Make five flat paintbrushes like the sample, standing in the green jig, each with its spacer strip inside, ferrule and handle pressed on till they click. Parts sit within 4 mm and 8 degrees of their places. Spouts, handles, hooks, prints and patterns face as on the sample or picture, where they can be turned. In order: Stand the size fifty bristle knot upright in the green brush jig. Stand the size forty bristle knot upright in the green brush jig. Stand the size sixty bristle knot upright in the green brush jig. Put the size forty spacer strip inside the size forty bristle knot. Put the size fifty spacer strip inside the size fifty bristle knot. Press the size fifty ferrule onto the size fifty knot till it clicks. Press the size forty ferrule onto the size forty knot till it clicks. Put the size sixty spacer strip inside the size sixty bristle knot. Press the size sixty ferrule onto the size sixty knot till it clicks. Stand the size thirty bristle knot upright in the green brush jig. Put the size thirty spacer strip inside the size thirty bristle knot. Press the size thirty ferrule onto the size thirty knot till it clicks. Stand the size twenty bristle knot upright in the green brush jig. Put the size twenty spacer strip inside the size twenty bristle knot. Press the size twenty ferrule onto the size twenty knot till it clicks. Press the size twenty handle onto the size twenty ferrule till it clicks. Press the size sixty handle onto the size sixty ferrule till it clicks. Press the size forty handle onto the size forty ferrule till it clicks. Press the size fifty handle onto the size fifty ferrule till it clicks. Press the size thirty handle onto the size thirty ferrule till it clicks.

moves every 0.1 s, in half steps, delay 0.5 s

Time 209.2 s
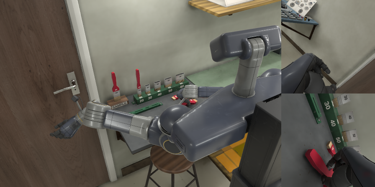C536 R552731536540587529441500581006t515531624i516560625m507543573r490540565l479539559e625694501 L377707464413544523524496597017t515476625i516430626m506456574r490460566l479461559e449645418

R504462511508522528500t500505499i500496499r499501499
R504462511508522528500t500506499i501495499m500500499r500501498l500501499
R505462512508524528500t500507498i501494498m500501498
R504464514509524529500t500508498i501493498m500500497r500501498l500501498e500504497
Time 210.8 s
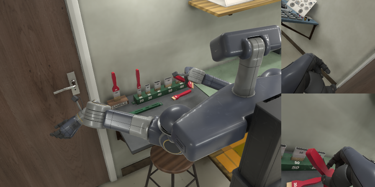C536 R551699549489592539514463592007t515531624i516561625m507545564r490543557l478541551e624697499 L377707464413544523524496597017t515476625i516430626m506456574r490460566l479461559e449645418

R501482530506524529500
R500486531508522528500
R501488533509522529500
R501492533509522529500
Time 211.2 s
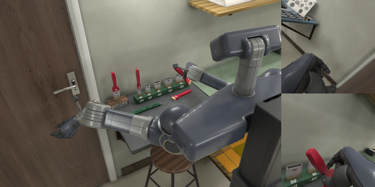C536 R550694556477585547539464585007t515531624i515561625m507544567r490541560l479540554e621698498 L377707464413544523524496597017t515476625i516430626m506456574r490460566l479461559e449645418

R501494533508522528500
R498496533508524528500
R498498533508524528500
R500500534508522531500
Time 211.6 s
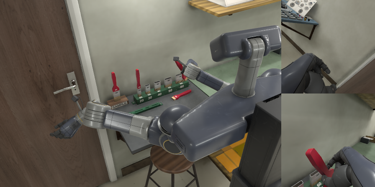C536 R549691563468576557560470574007t515531624i515561625m507544567r490541560l478540555e617698498 L377707464413544523524496597017t515476625i516430626m506456574r490460566l479461559e449645418

R500504534508522531500e479492503
R499510528508520525500
R499514523506516518500
R500516513502510513500
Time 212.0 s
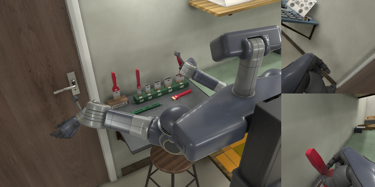C536 R548689572464564567578482560007t515531624i515561625m507544567r490541560l478540555e612699498 L377707464413544523524496597017t515476625i516430626m506456574r490460566l479461559e449645418

R502512504502504507500
R503508500
hold
hold
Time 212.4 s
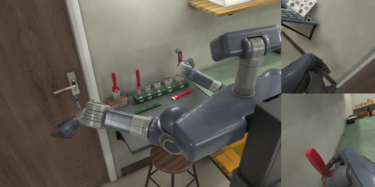C536 R548691579463553576589496546007t515531624i515561625m507544567r490541560l478540555e607698498 L377707464413544523524496597017t515476625i516430626m506456574r490460566l479461559e449644418

hold
R503500500499502502500
R504502501499504502500
R503506500
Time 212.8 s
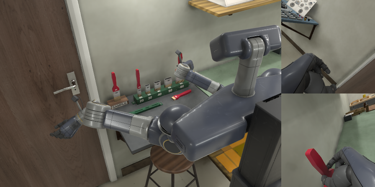C536 R547693581463550578590500543007t515531624i515561625m507544567r490541560l478540555e606698497 L377707464413544523524496597017t515476625i516430626m506456574r490460566l479461559e449644418

R503508500
R504510498
R504512498
R503518497t502504499m500500501
R501522498
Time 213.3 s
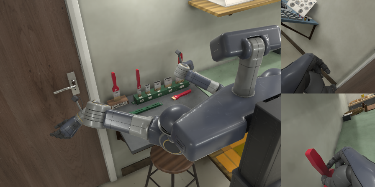C536 R548694581464551578591500541007t515531624i515561625m507544567r490541560l478540555e605698497 L377707464413544523524496597017t515476625i516430626m506456574r490460566l479461559e449644418

R501514498
hold
hold
R503502500
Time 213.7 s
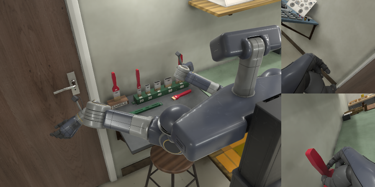C536 R548697581464550579591500541007t515531624i515561625m507544567r490541560l478540555e606699497 L377707464413544523524496597017t515476625i516430626m506456574r490460566l479461559e449644418

Rt500505499i501495499r500500501
R503508500t500510498i502490497r499500500
R503518500t500517495i503483494m500500499r499501499l500500499
R504530498t501523491i504477490m500500497r500501497l500501498
R503542500t500526489i504474488
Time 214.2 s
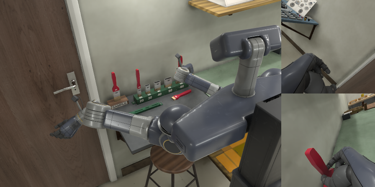C536 R548699581464550579591500542006t516531624i515561625m507544568r490541560l478540555e606700496 L377707464413544523524496597017t515476625i516430626m506456574r490460566l479461559e449644418

R503546500t499528488i504471486m500500497r500501497l500501498
R503550500t499531486i503468484m500501498e503506497
R503552503l500500499
hold
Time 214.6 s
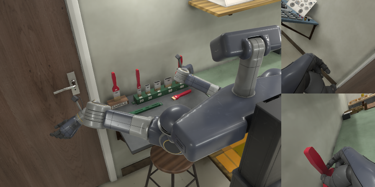C536 R548700581464549579591500542005t518533624i517560625m507544567r490542560l478541554e606701495 L377707464413544523524496597017t515476625i516430626m506456574r490460566l479461559e449645418

Rm500500499
hold
R503548503
R503538503
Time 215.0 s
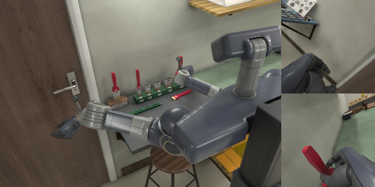C536 R548701581464546581591499542004t521534624i518560625m507545564r490543557l478542552e607702494 L377706463413544523524495597017t515476625i516430626m506456574r490460566l479461559e449645419

R502526504487502500500t498524490i501475488
R500514503t499508497i500491497
R502502501t500499500i500501500
R503500500t499498500i499502500
Rt500497500i500503500
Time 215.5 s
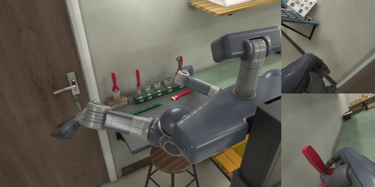C536 R548701581464546581591498542004t521534624i519560625m507545563r490543556l478542551e607702494 L377707463413544523524495597017t515476625i516430626m506456574r490460566l479461559e449645419

hold
Ri500502500
hold
R504498498t499494500i499506500m500499502r500499502l500500501
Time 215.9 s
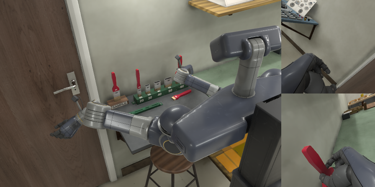C536 R548701581464550579591500541007t521532624i519561625m507545563r490543556l478542551e606701495 L377707464413544523524496597017t515476625i516430626m506456574r490460566l479461559e449645419

R506496490t496494501i497506500m500499506l501499504
R510496479t495495501m499500507r500498506l500499503
R510494464500496497500i498502500m499500506r500500504l501498505
R505492449498492496500t497501500i498500500m500500506r500499507l501498505
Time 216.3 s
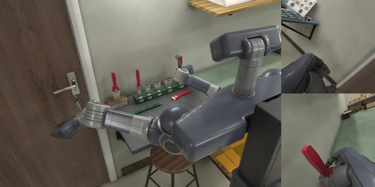C536 R548701581465551578591500541010t521529624i519564625m507545563r490543556l478542551e606701495 L377707464413544523524496597017t515476625i516430626m506456574r490460566l479461559e449645418

R484490439497484495500t499501500m500500502r500500502l500500503e513514488
R462490433495474490500t499501500m500500502r500500502l500500502e507508492
R448494432495468488500m500500502r500500501e500506494
R440496432494466489500m500500502e493502496
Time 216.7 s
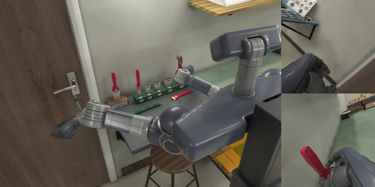C536 R549701578464551578591500541019t517523624i516570625m506544569r490541561l478541555e607702494 L377707464413544523524496597017t515476625i516430626m506456574r490460566l479461559e449644418

R438498434492466488500m500500501l501500500e487498500
R440500432493466486500e486498501
R440502432495466488500e485496503
R437504432492464488500e482494503
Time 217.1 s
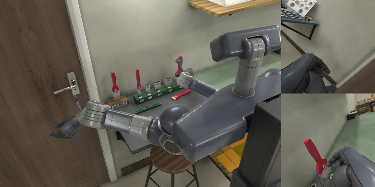C536 R543699564456556571583496555018t515524624i515570625m506544573r490541565l478539559e610705491 L377707464413544523524496597017t515476625i516430626m506456574r490460566l479461559e449644418

R438508434492464488500e479494503
R438510434495466488500e479492503
R438512434495466488500e476490503
R440516435492466488500e475490502
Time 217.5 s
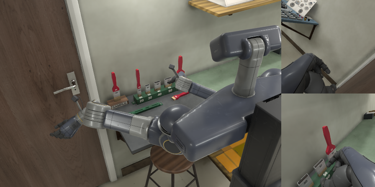C536 R528699548446564554566492575018t515524624i515570625m506544574r490541565l479539559e607706491 L377707464413544523524496597017t515476625i516430626m506456574r490460566l479461559e449645418

R440520435492466488500e472492502
R440522435492464488500e472490502
R441528436493464486500e472490499
R442532439495466488500e473490498
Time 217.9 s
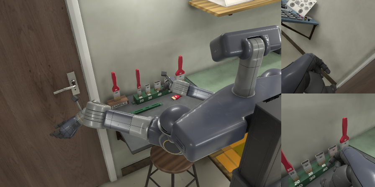C536 R513702532440572536542490590018t515524624i515570625m506544574r490541565l479539559e603704492 L377707464413544523524496597017t515476625i516430626m506456574r490460566l479461559e449645418

R445540442494466489500e474492496
R448548444492466488500
R457552455494470489500
R469550468495478493500
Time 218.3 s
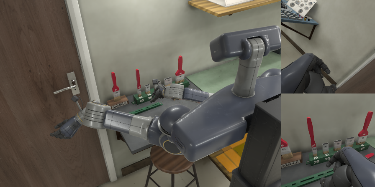C536 R499707517441580515516493599018t515524624i515570625m506544574r490541565l479539559e597702492 L377707464413544523524496597017t515476625i516430626m506456574r490460566l479461559e449645418

R486538483497488497500
R497524492498494499500
R503510497
hold
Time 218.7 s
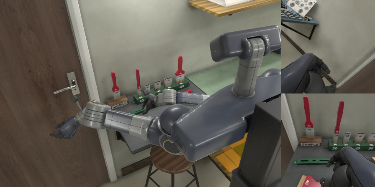C536 R487717504448586496489498599018t515524624i515570625m506544574r490541566l479539559e591700491 L377707464413544523524496597017t515476625i516430626m506456574r490460566l479461559e449645418

hold
hold
R503502500
R502508501
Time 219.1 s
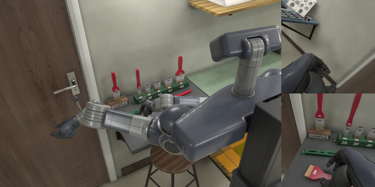C536 R483725500451587490480500598018t515524624i515570625m506544574r490541566l479539559e589702489 L377707464413544523524496597017t515476625i516430626m506456574r490460566l479461559e449645418

R502518501
R503524500502502501500e504504498
R504524498
R504522501t500504500i500496500
R503516500t500505500i500495500
